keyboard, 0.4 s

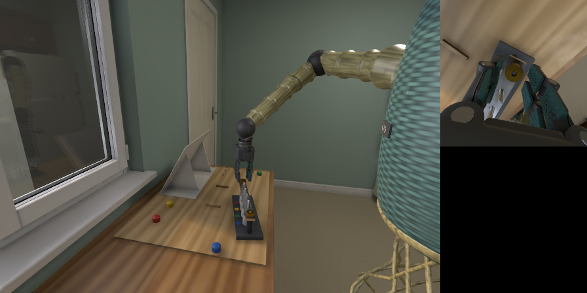R 113 423 940, 0 100 1, 98 0 18, 41. Base. Camera 563, 0 28 96, 100 -1 0

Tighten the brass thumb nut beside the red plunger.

> d2 f11 s1 e8 x38
